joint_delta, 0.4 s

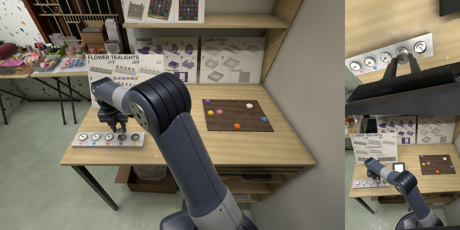R joints -38 45 62 0 72 44, 496 336 83, 0 0 -100, -11 -99 0, 33. Torso joints 424. Base. Head -6 45. Camera 22 146 632, 70 -7 -71, -10 -99 0

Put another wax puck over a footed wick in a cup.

R498517519500464501497 B500500500
